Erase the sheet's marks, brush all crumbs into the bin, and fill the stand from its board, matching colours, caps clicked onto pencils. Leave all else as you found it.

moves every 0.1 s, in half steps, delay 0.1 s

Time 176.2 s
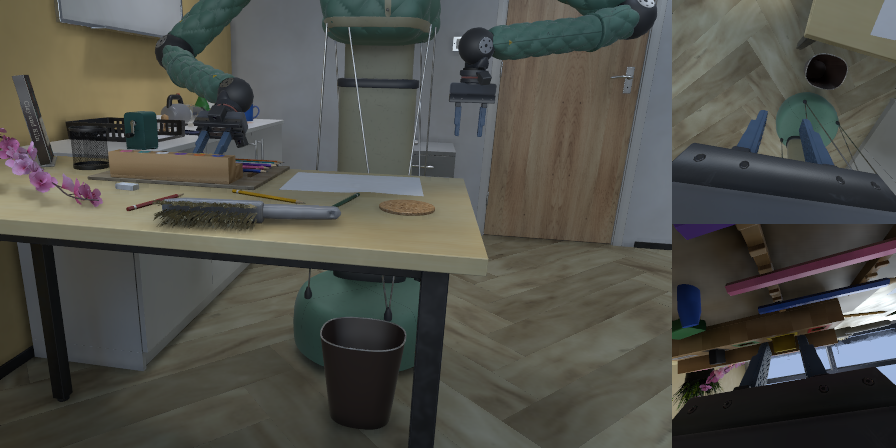C516 R431539526484557419598500481038e373479674 L588530580500600500402500518046e704450623

R501476513
R500454525499502494495
R487448538499512469500
R475458543500524442500
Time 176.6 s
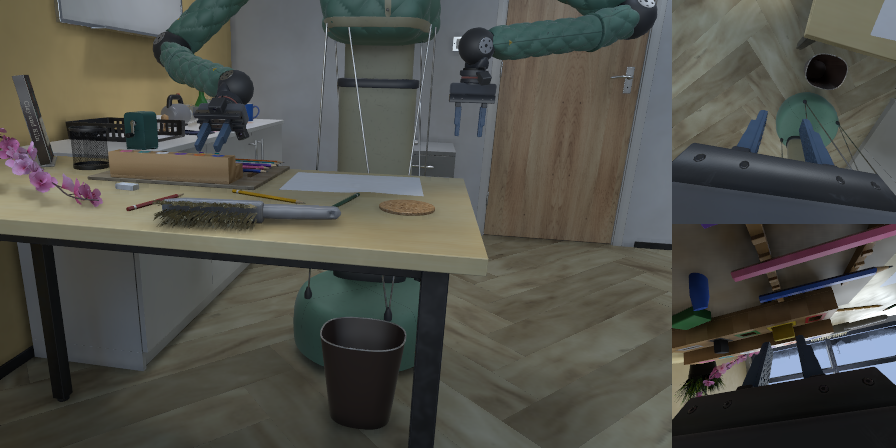C516 R431533531486558420597492478033e370476678 L588530580500600500402500518046e704450623

R465472541499534426500e483482562
R462484536502538422500e491488562
R461492534504538423500
R461494534509540422500
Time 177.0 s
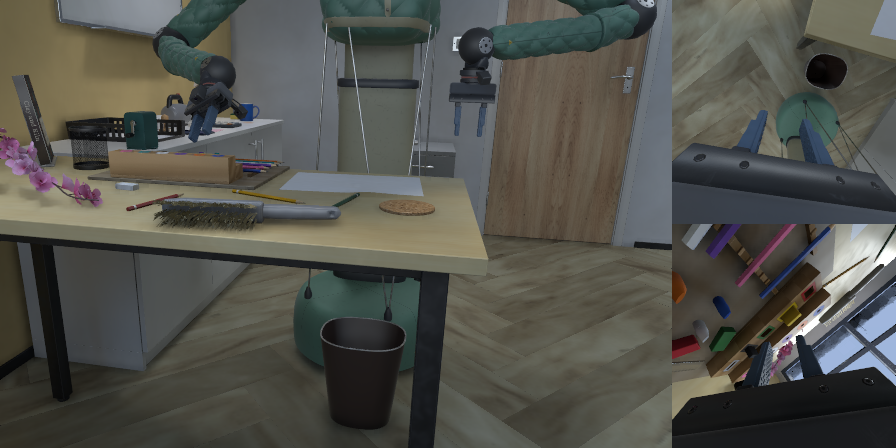C516 R423529538499563422571446455033e366471691 L588530581500600500402500518046e704450623

R461498534511542420500
R461500534514542423500
R462504536518542424500e491480537
R462508536520542427500e490480533
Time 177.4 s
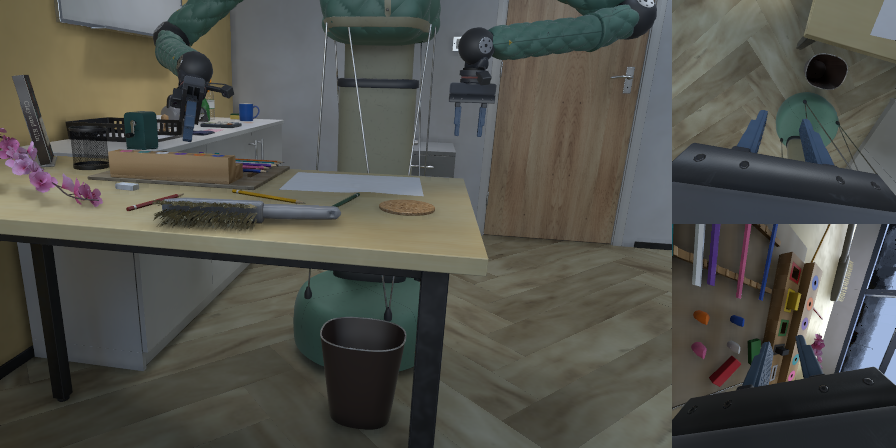C516 R415529545513567427517426435033e364466700 L588530580500600500402500518046e703450623

R461512536521544429500e490478526
R461516534525546430500e487476521
R463520534529546429500e486476515
R463522534531544431500e487478513
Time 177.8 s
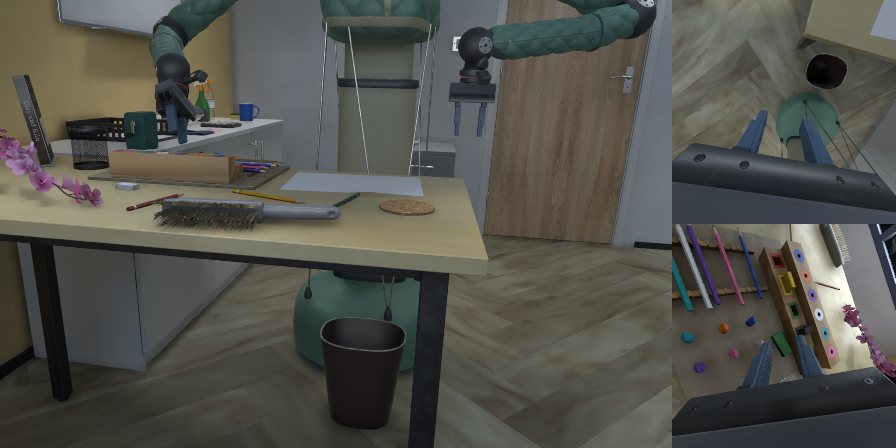C516 R407533552525570433460444427033e361461706 L588530580500600500402500518046e703450623

R462522536534544434500e491482512
R463522534536544437500
R470520530532538446500
R476514523524530459500
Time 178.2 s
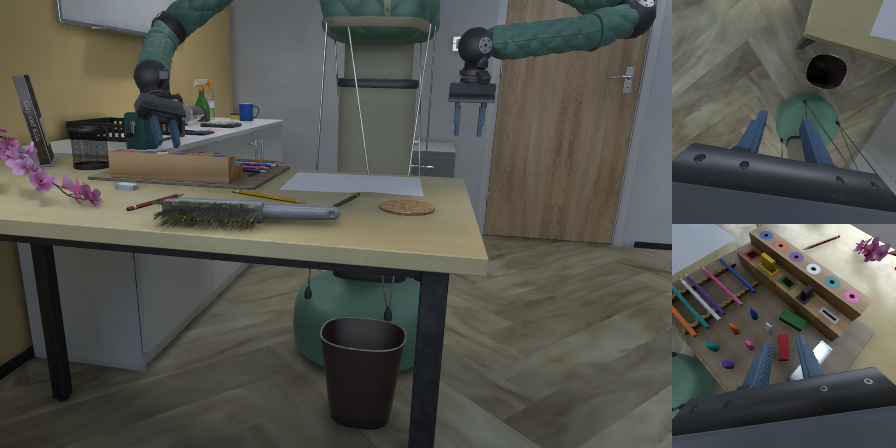C516 R400538558537570440423488438033e360458709 L588530580500600500402500518046e703450623

R488506516516516477500
hold
hold
hold
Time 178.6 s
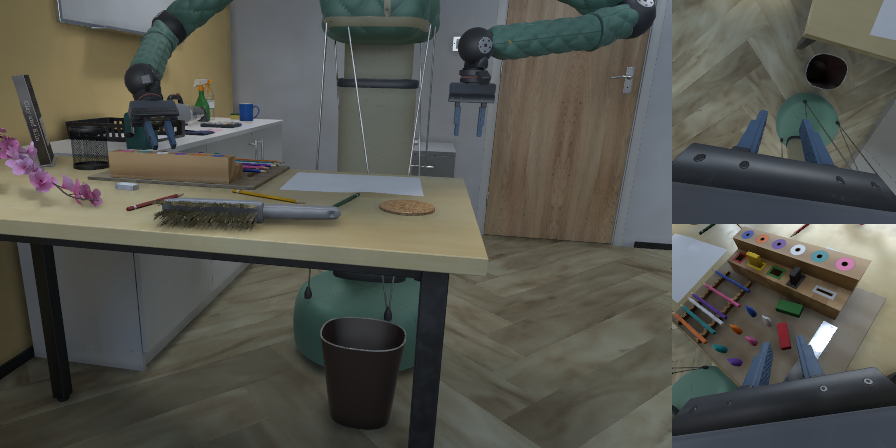C516 R398539560541571442418501443033e360458710 L588530580500600500402500518046e703450623

hold
hold
R504496501
hold
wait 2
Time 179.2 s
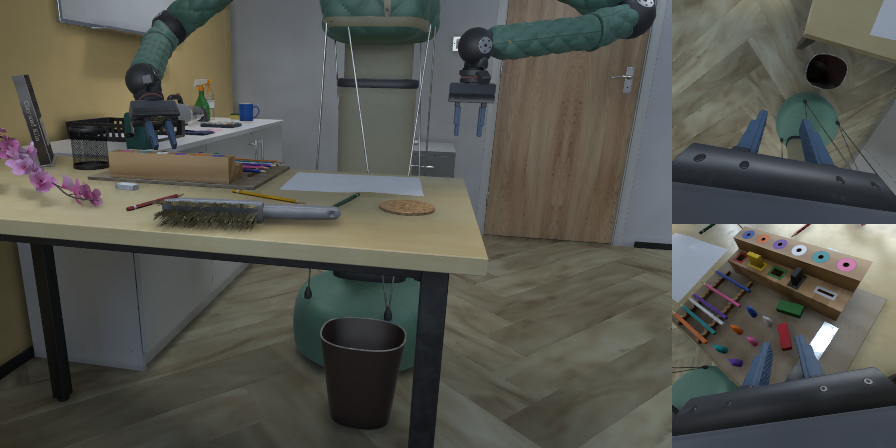C516 R398539560541571442418500443033e360458710 L588530580500600500402500518046e703450623

R507516496
R513536489500502500500
R513544489
R508534492
R503518497
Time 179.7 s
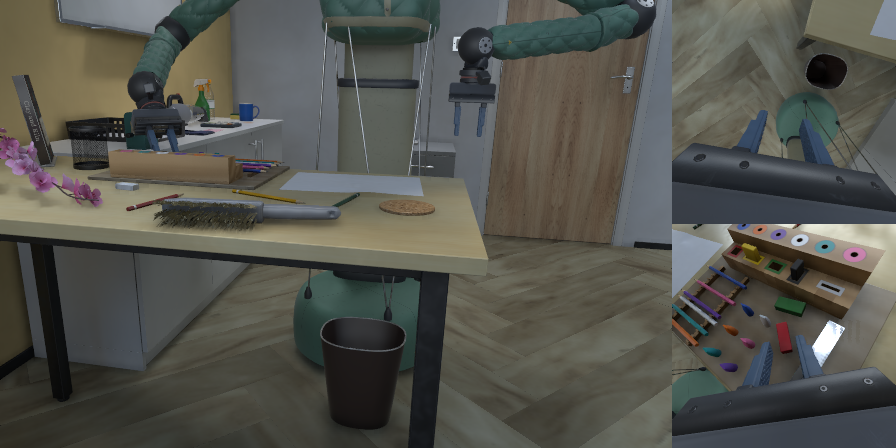C516 R400546558540571442417501444033e364464707 L588530580500600500402500518046e703450623

R504506501
hold
R501496502500500500467
hold
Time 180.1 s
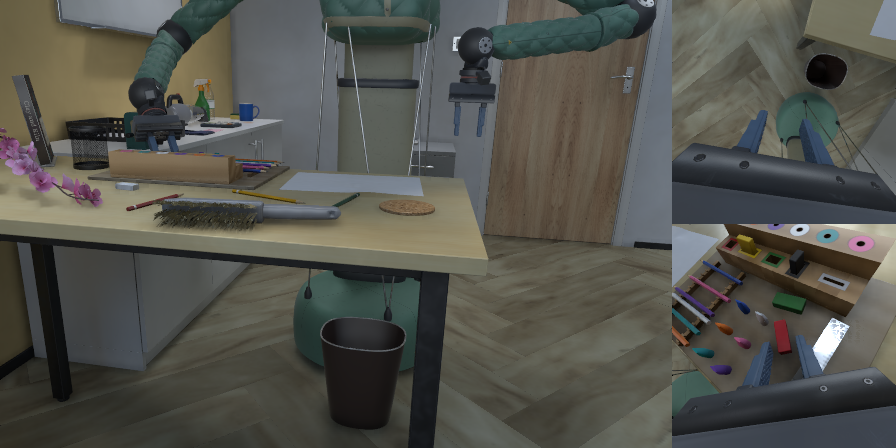C516 R401548558540571442417500444033e364465707 L588530580500600500402500518046e703450623

hold
hold
hold
hold
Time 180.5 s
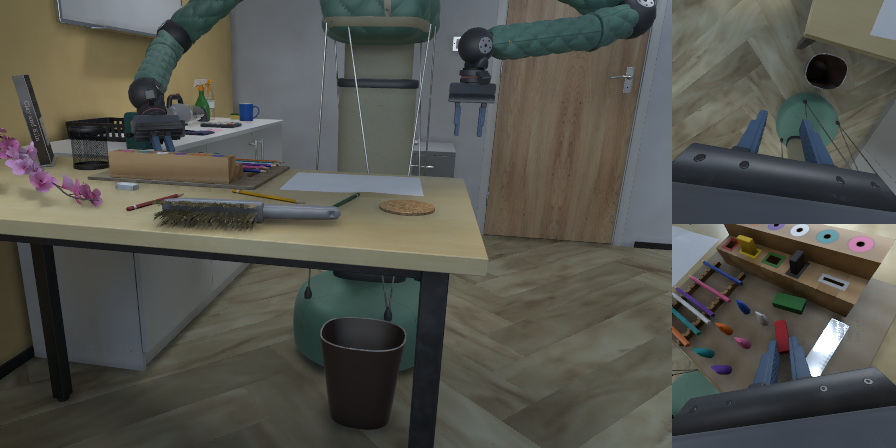C516 R400548558540571442417501444015e364465707 L588530580500600500402500518046e703450623

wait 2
R502470500
R504442499497496505500
R518422492490482524500
R537420482481466547500
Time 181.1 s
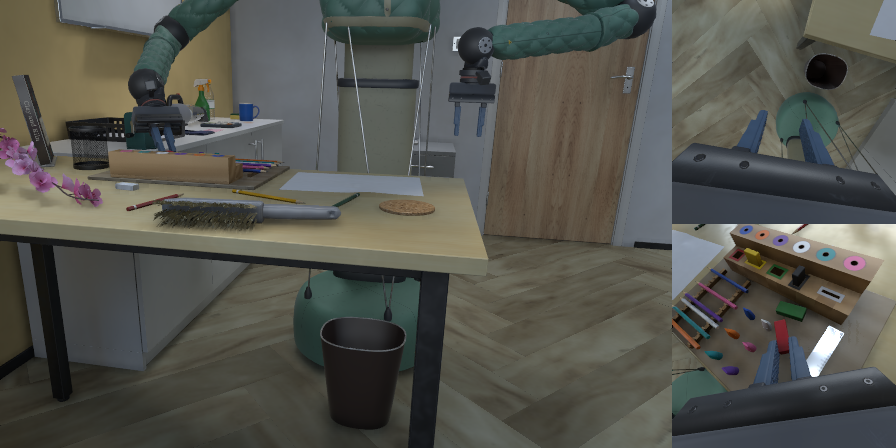C516 R402539557538572442420494440015e361460707 L588530580500600500402500518046e703450623

R550426473477454562500e484488465
R554440472477448569500e494504457
R557448468479444571500e497510446
R557452468483442572500e497510436
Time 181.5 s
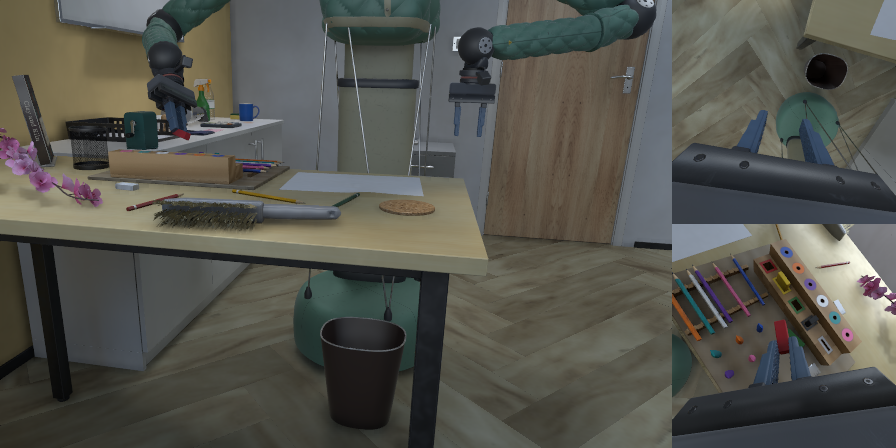C516 R412526551524577441459453422015e358458700 L588530580500600500402500518046e703450623

R556460466487440573500e501514426
R554466464490440574500
R554476462495438573500
R553486459497438571500
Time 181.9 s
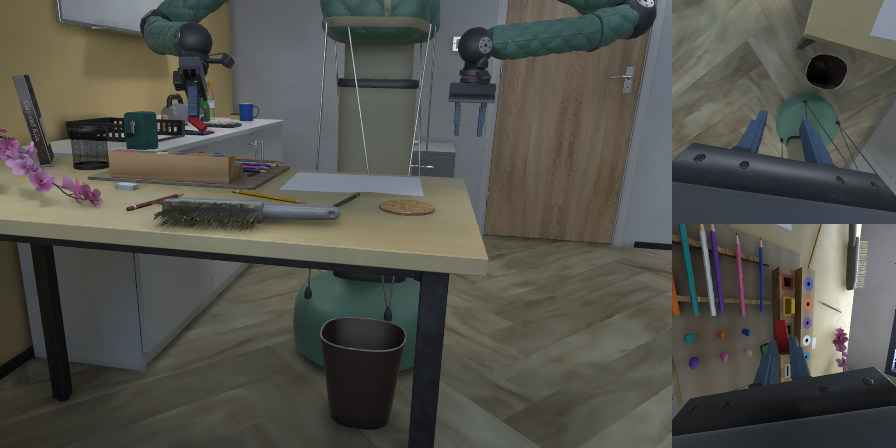C516 R423520543507581443523443421015e358461684 L588530580500600500402500518046e703450623

R554494455502438570500
R552502455506440569500
R553508451510436570500
R551514451514436569500
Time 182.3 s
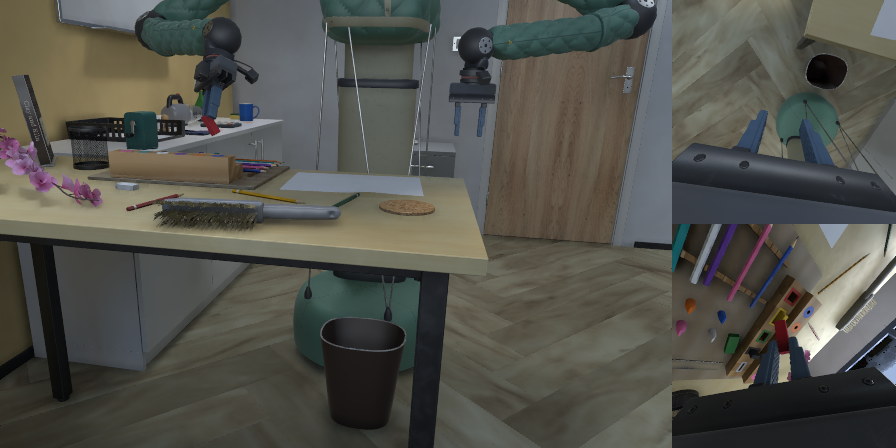C516 R434520533491583445577471443015e362464663 L588530580500600500402500518046e703450623

R551518449519436568500e545520381
R551522453519440564500
R537538466515454547500
R521548480509472529500
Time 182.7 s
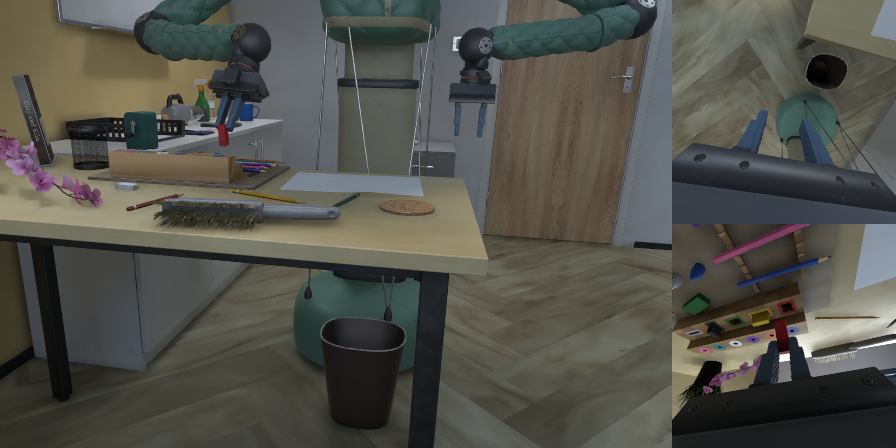C516 R443526523476583449597515478015e370467642 L588530580500600500402500518046e704450623

R508536494
R502512500501496504500
R497498503500500500500
hold
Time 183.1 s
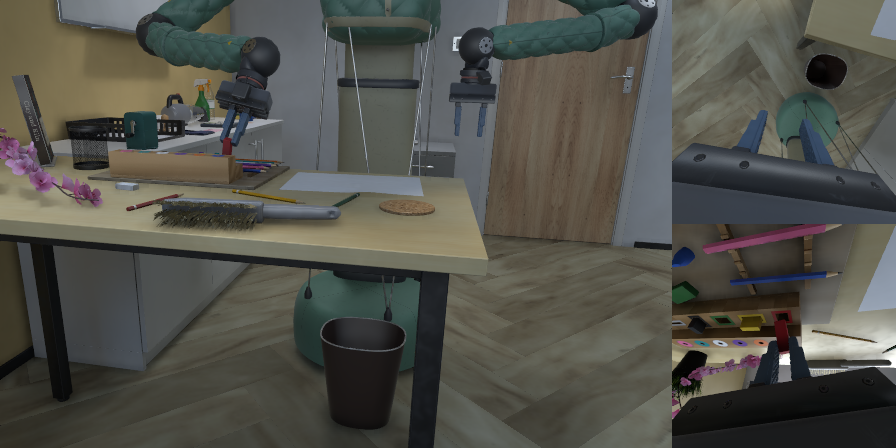C516 R444531522474582449597521484015e372468640 L588530580500600500402500518046e704450623

R500498502
R501504502500498500500
R501510502
R500510502
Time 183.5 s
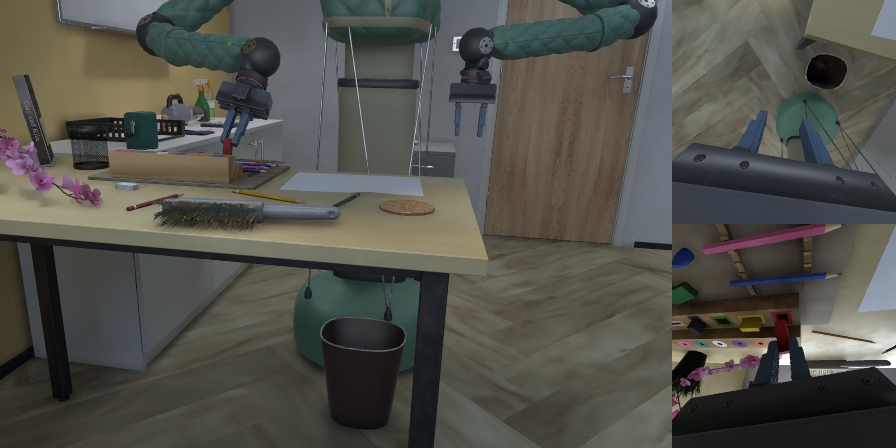C516 R445532522474582449597521485015e372469640 L588530580500600500402500518046e704450623

R500508502
R500504500
R500500498499500498500
R498498501486500490500
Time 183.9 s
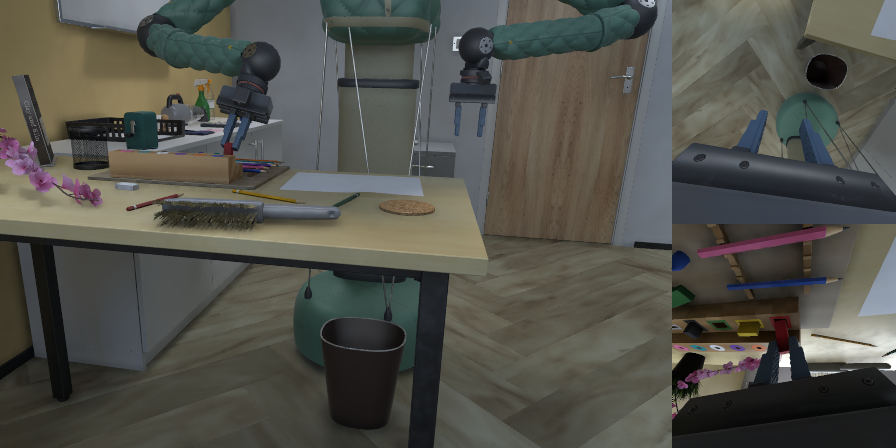C516 R445534522475582449597520485015e373469640 L588530580500600500402500518046e704450623

R494500509474500481500
R492504515466498477500
R490504514468498478500
R493506511479500485500
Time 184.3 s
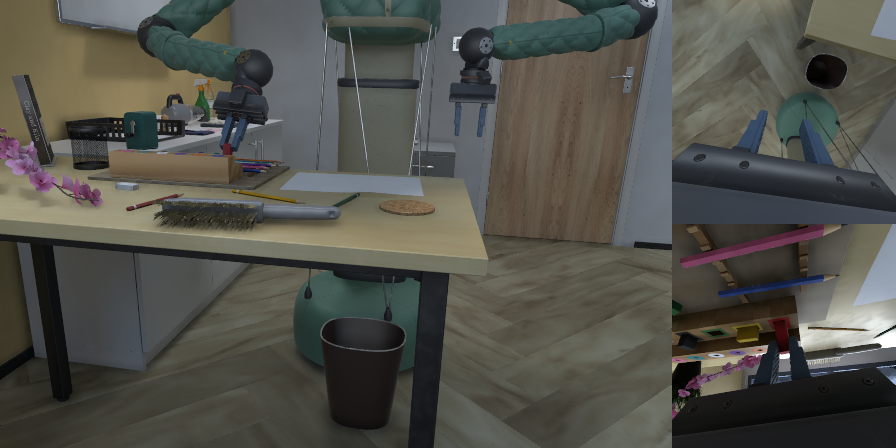C516 R444534524486573433598503483015e369469652 L588530581500600500402500518046e704450623

R494506507
hold
hold
hold
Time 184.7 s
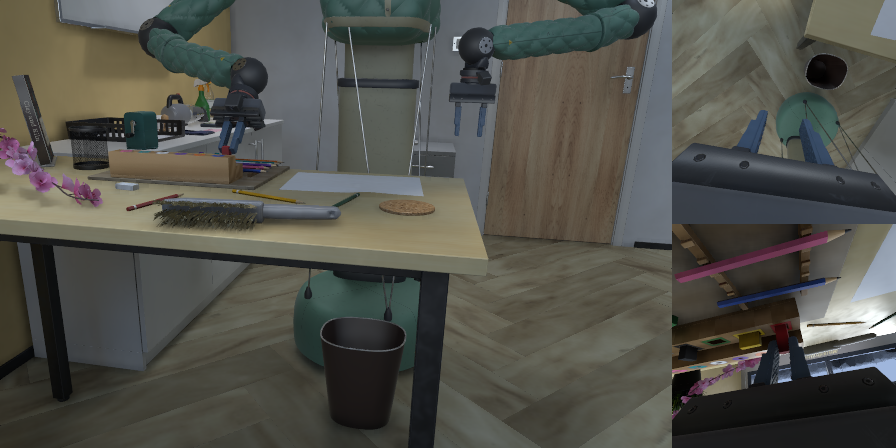C516 R443536524488571431598500482015e368470654 L588530580500600500402500518046e704450623

hold
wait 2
R497498503
R497500503
hold
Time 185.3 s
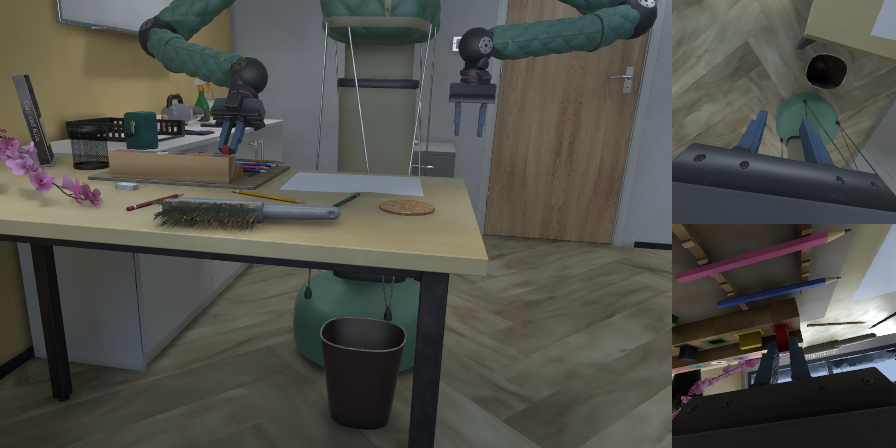C516 R443535524488571431598500482015e368470655 L588530580500600500402500518046e704450623

hold
hold
R498514501
R498528501500500500510
R498524501
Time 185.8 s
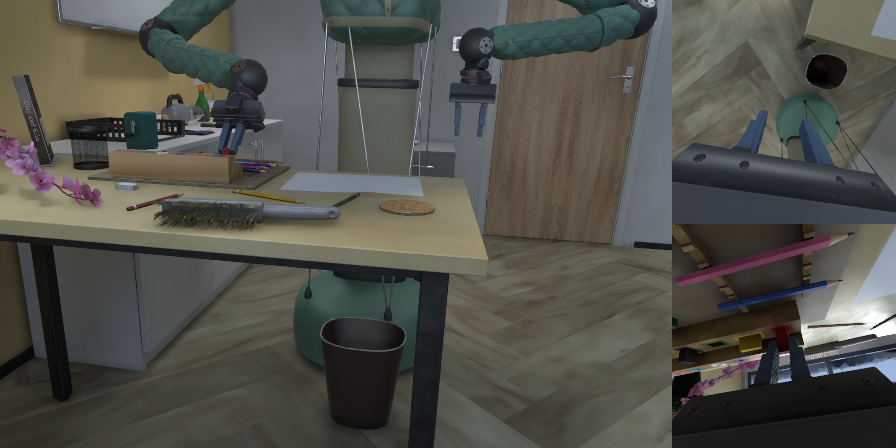C516 R443539524488571431598500482015e369471655 L588530580500600500402500518046e704450623

hold
hold
hold
hold
R501472513
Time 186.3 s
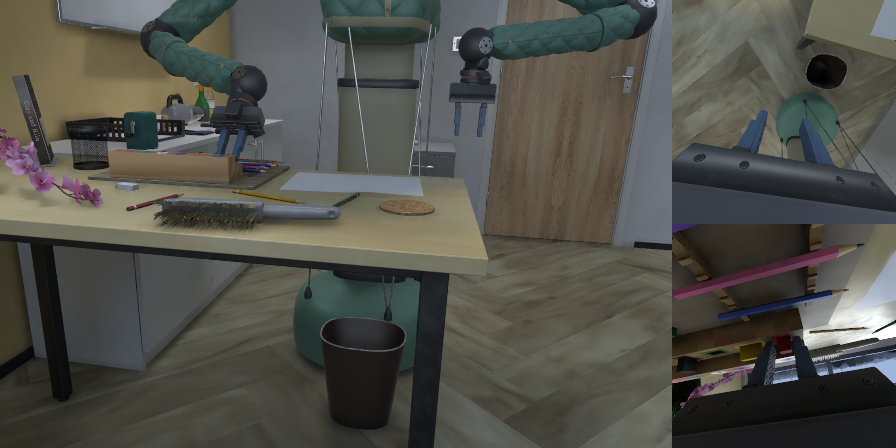C516 R443540524488571431598500482025e369471655 L588530580500600500402500518046e704450623

R501448523499506496507
R488436532498530481500
R475442537499556463500
R464452537497574454500
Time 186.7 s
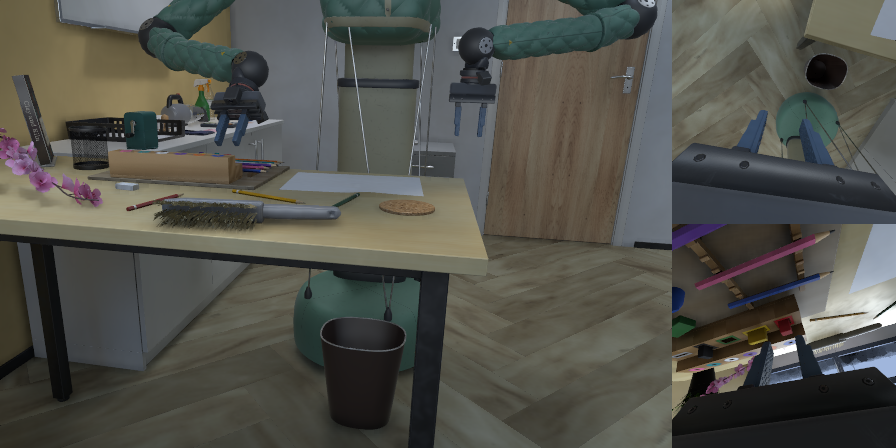C516 R442530529485572432595491469032e367469658 L588530580500600500402500518046e704450623

R463466532493580451500
R463478526491584453500e542554539
R466484523488584454500
R469492519486586455500
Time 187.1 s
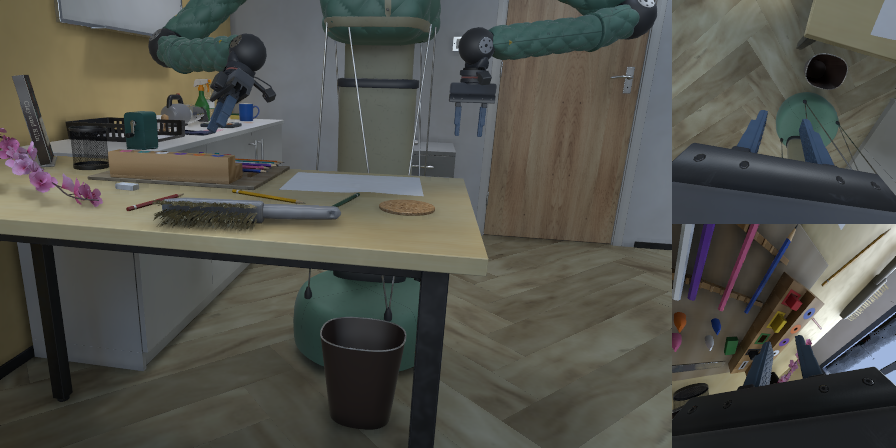C516 R434524535474576440556462427032e371476667 L588530580500600500402500518046e704450623

R469496517483588459500
R472502516480586462500
R474506514478586464500
R474508512475586467500
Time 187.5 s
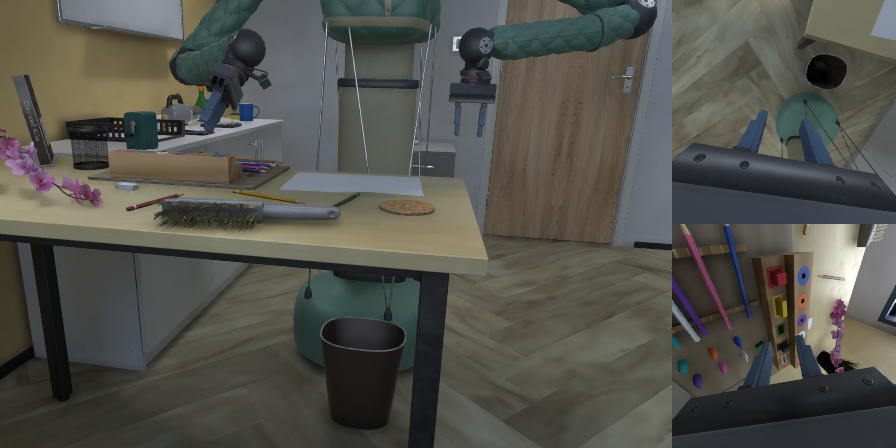C516 R428524538462579451485443420032e388492675 L588530580500600500402500518046e703450623

R475510510473588469500
R477512509470588470500
R478514507467588474500
R478516507466588477500
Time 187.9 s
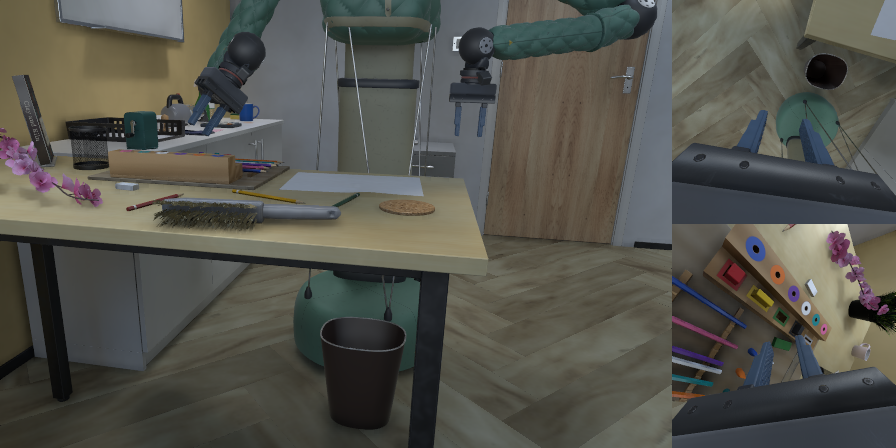C516 R423527540452579462432439459032e410506679 L588530580500600500402500518046e703450623

R480516506464586479500
R480520506461586482500
R481518504459588484500
R481518504458586488500
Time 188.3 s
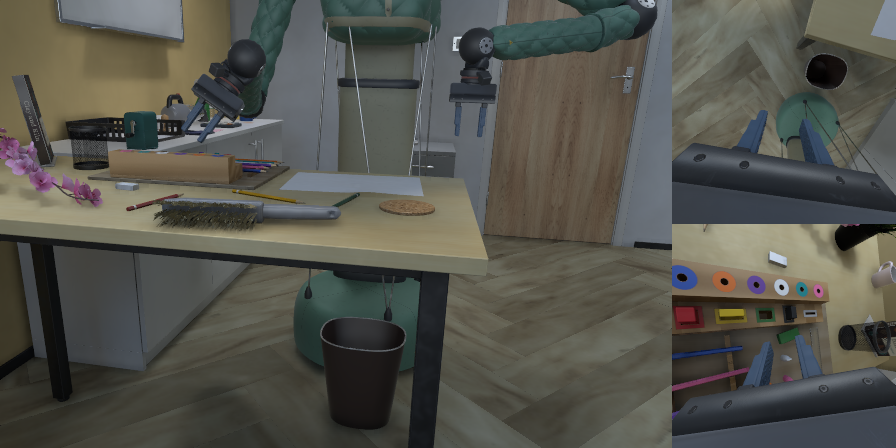C516 R419531541443578474418448523032e436516678 L588530580500600500402500518046e703450623

R481518504457584492500
R481518504454584493500
R483518504451584497500e610512461
R483516504451580500500e598506460
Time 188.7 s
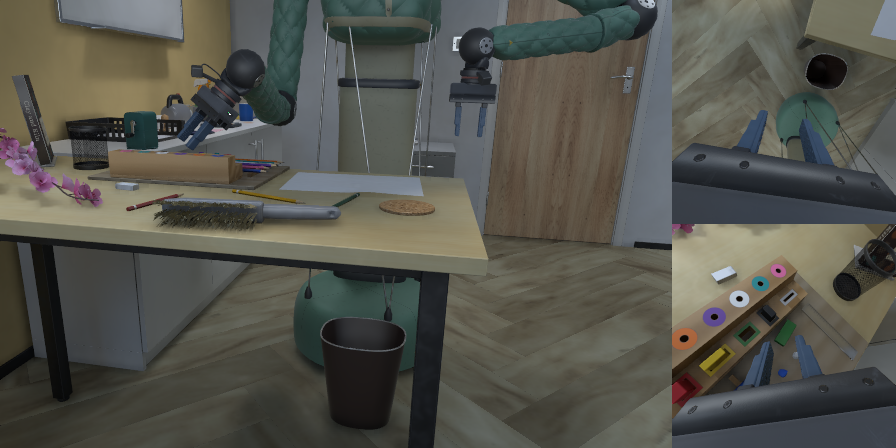C516 R415535542435575486448469580032e461520673 L588530580500600500402500518046e703450623

R483516502452578503500e590500458
R485514503456568504500e578496459
R489510502464552504500e556494466
R494504501479530503500
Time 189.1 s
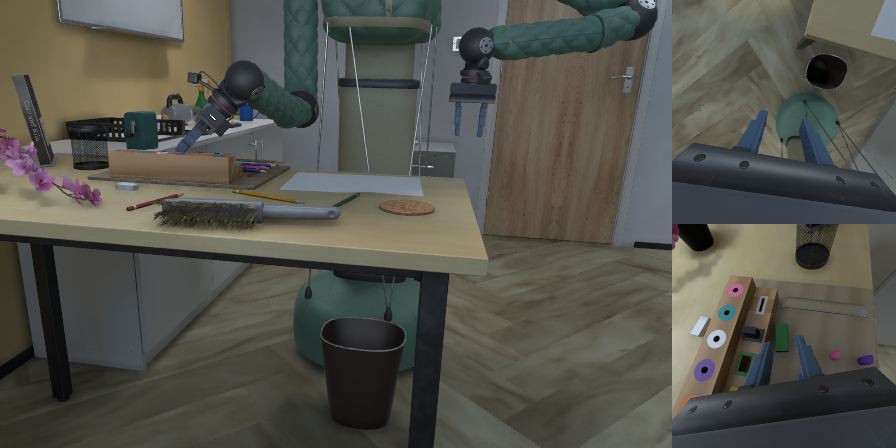C516 R412539543430571497492496600032e476520667 L588530580500600500402500518046e703450623

hold
hold
hold
R497516497500500500500
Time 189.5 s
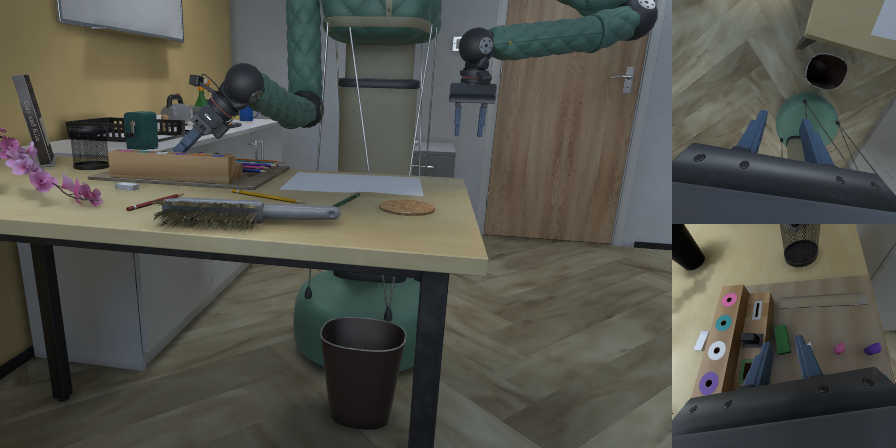C516 R411539543429571498497500600032e477520666 L588530580500600500402500518046e703450623

R495536495
R493542496
R490536500
R491520502
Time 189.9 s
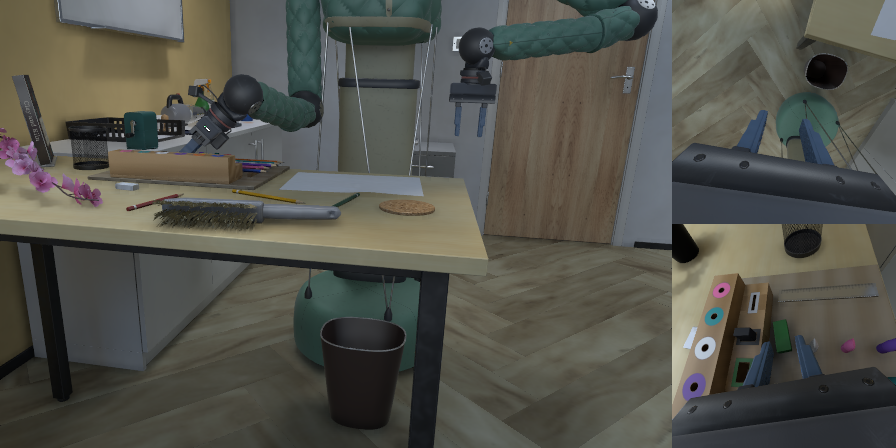C516 R410547542429570498498500600032e477520665 L588530580500600500402500518046e703450623

hold
hold
R500496502500500500468
hold
hold
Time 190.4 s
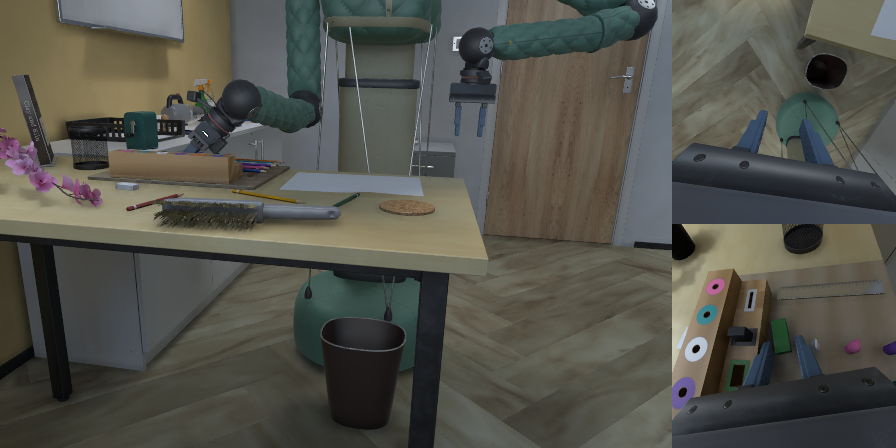C516 R410548542429570498497500600032e477520665 L588530580500600500402500518046e703450623

hold
hold
hold
R500472502498502500500
R500444502493504496500
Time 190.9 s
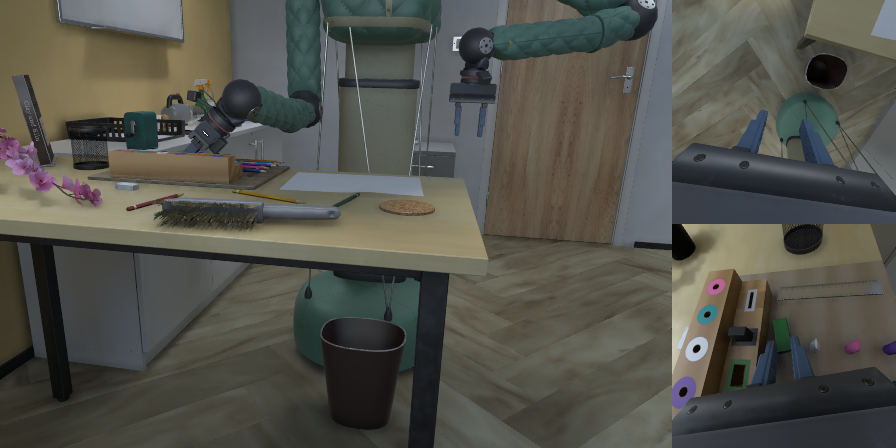C516 R410548542429570498497500600020e477520665 L588530580500600500402500518046e703450623

R503426503472516487500e528496486
R506428508452532476500e544496490
R510440509442542467500e532498497
R510452509439546463500e514500503
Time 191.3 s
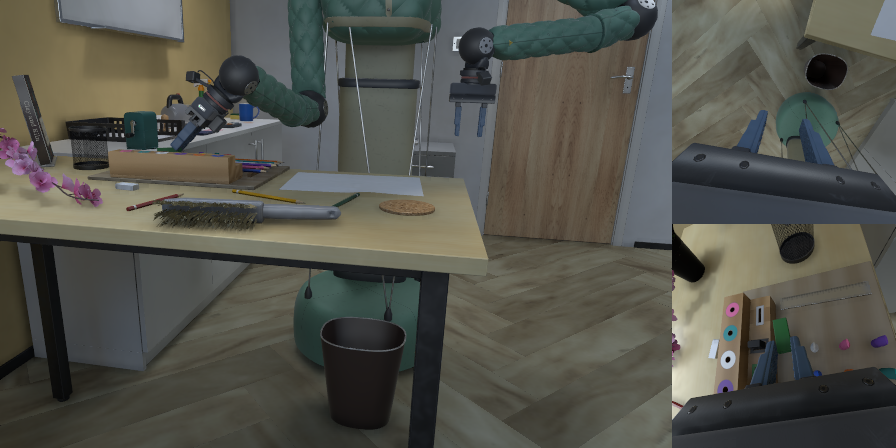C516 R411534542437577491514522596020e484519664 L588530580500600500402500518046e703450623

R507464506441548461500e499500504
R508470502444550458500e496500501
R508474494449550455500e491500494
R507478487453552449500e491500487
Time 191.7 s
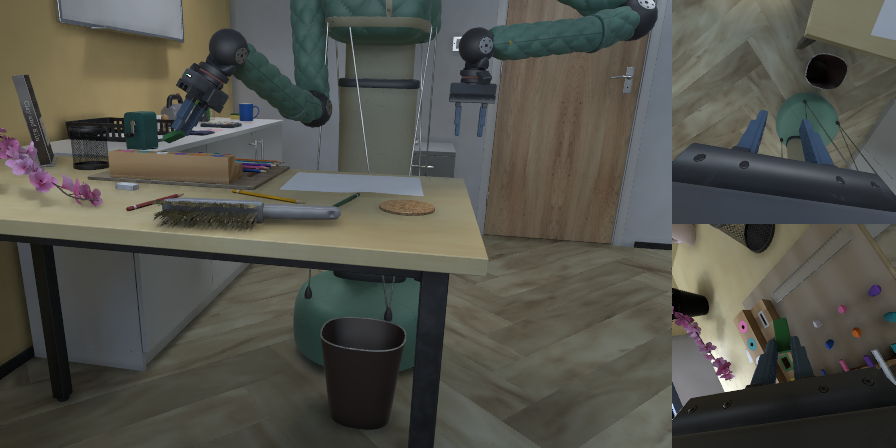C516 R413527543455586476554548570020e483520666 L588530580500600500402500518046e703450623

R507482479457554447500e503496472
R506486475462554446500e508494467
R506490468466554444500e501494463
R503494464469554441500e488496464
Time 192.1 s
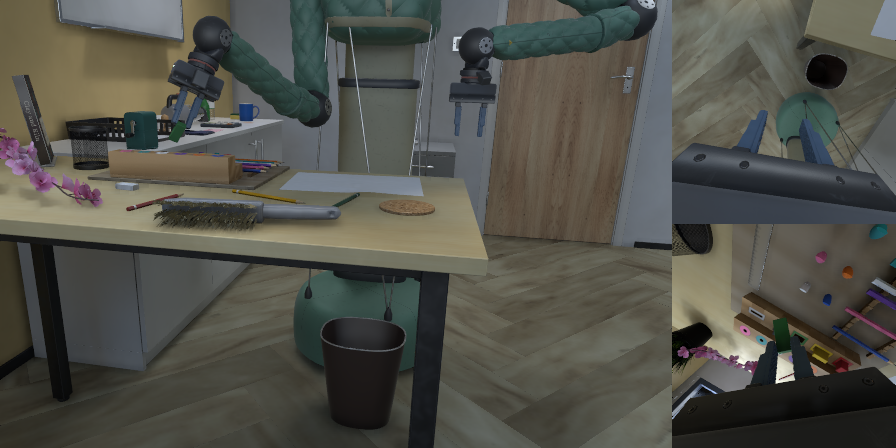C516 R415524539474590465586538534020e484519662 L588530580500600500402500518046e703450623

R502500459473554440500e482496463
R502506459478552439500e489494462
R501524469486540449500e504492468
R503538480492528465500e504496484
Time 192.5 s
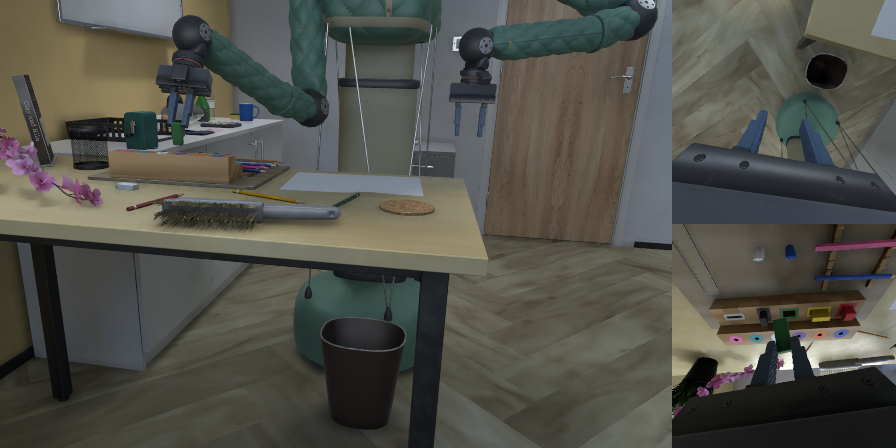C516 R415525530498588452599496489020e482518654 L588530580500600500402500518046e703450623

R500530492496514483500e499500498
R498510500e496500499
Re499498496
hold
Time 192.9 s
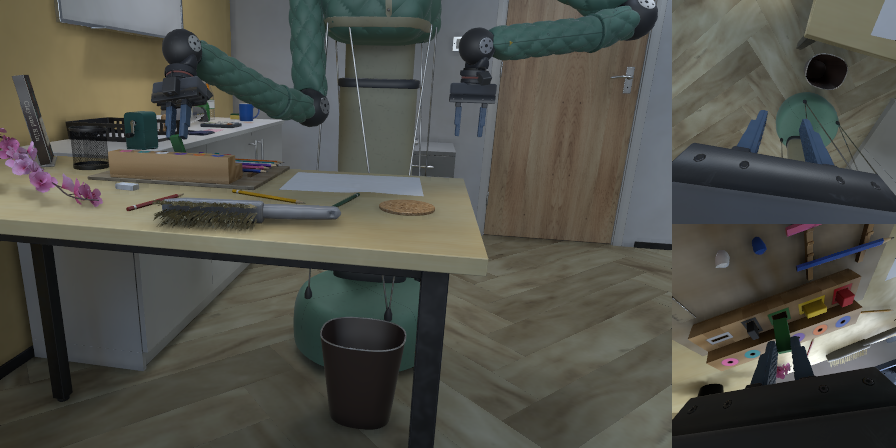C516 R416530528504586450597484481020e482518655 L588530580500600500402500518046e703450623

R500498502
hold
R500502500500502500500
R500506498
R500510498
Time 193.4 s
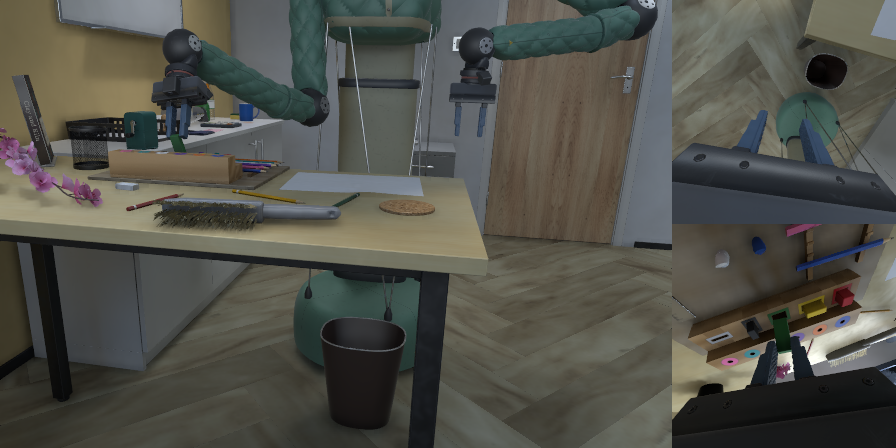C516 R416530527504586450597484480020e483518654 L588530580500600500402500518046e703450623

R500508500
R498506501
R494502499
R496500501495500503500
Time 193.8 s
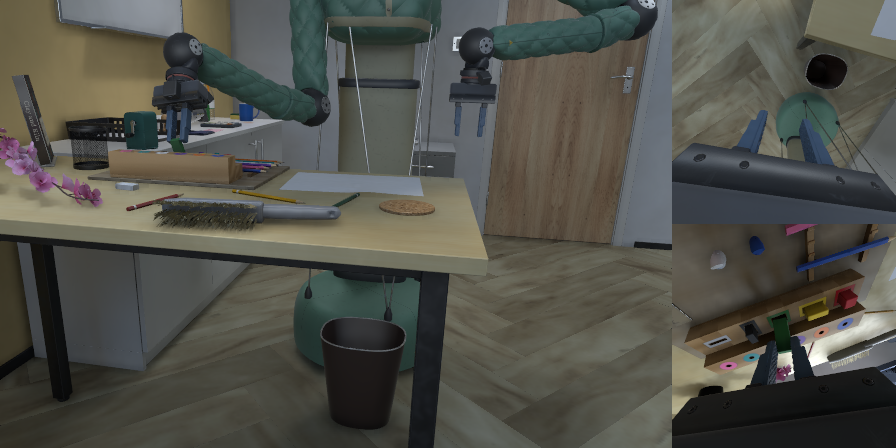C516 R416532527504586450597484480020e483518654 L588530580500600500402500518046e703450623

R499498506487500511500e497508536
R504502509479500518500e497512563
R505502512477500519500e507510565
R505502512477500519500e519506556
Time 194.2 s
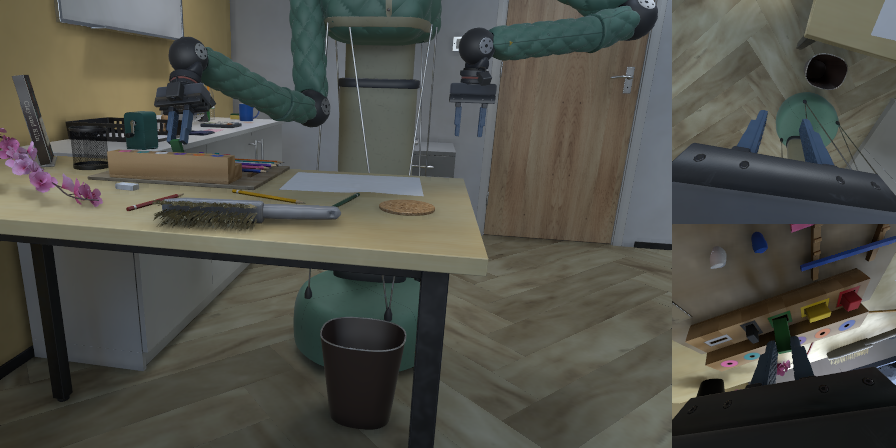C516 R416532527498583444598489481020e483519661 L588530580500600500402500518046e703450623

R506502510477500519500
R504504507482500516500e514502543
R505506505490500508500e494502532
R501506504
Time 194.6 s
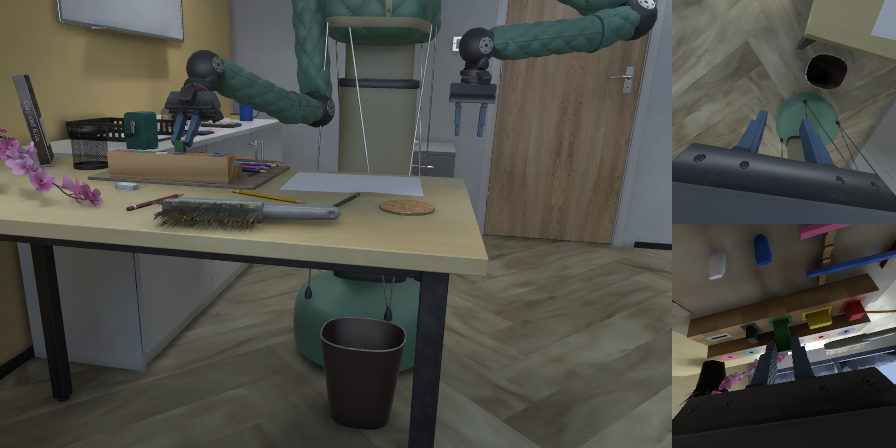C516 R418534529487572432598500482020e486520674 L588530580500600500402500518046e703450623

hold
hold
hold
R500514502e495500503
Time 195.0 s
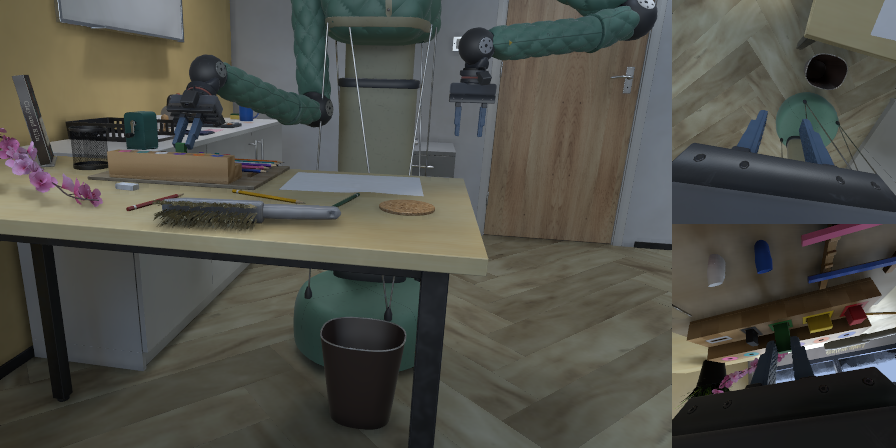C516 R418534529487572431598500482020e485520675 L588530580500600500402500518046e703450623

R500526502500500500510e495502505
R500522502
R500508502
hold
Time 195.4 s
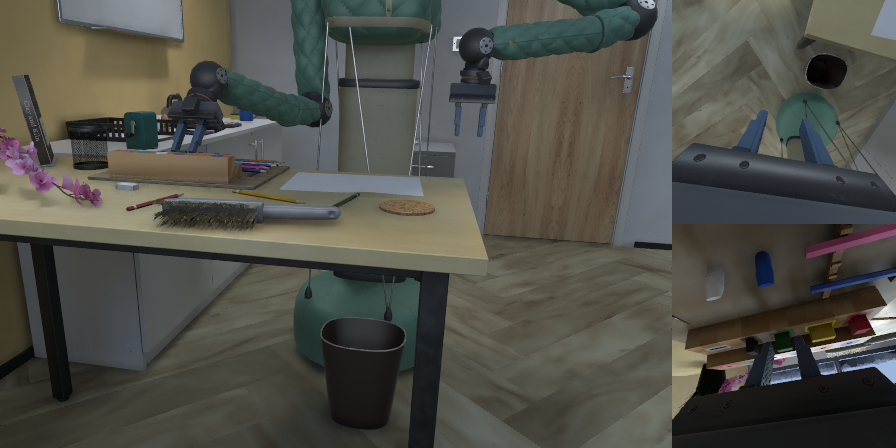C516 R418538529487572431598500482030e484520676 L588530580500600500402500518046e703450623

hold
hold
R499474512
R502448525501498502483
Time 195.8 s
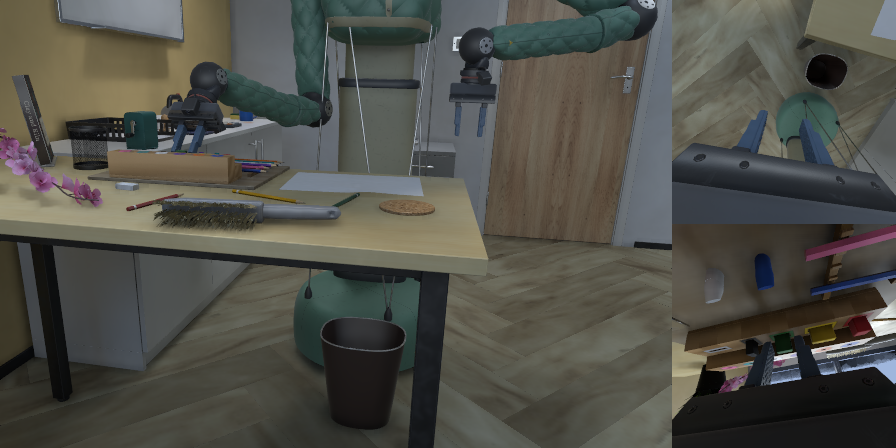C516 R418538529487572431598500482030e484520676 L588530580500600500402500518046e703450623

R511434548510486511500e505498512
R519436566522470522500e496500517
R522450577532458528500e457504533
R522468579540448532500e414506543
